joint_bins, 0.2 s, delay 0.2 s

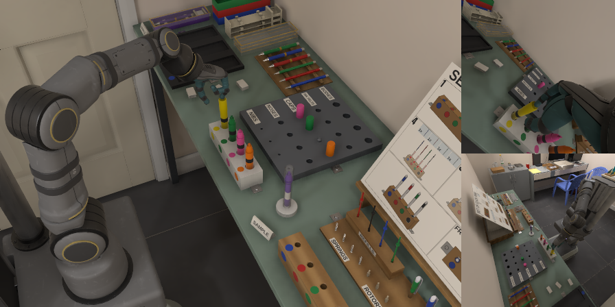R joints 6 -2 45 108 150 -46 -125, 426 231 123, 3 1 -100, 100 1 3, 15, tips 13 20 104, 13 58 105, 6 36 62. Torso joints 401. Base. Camera 147 -628 872, 24 65 -72, 92 -38 -4

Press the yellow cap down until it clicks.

130 143 124 107 124 120 117 55 128 128 128 128 128 128 128 128 128 128 128 128 128
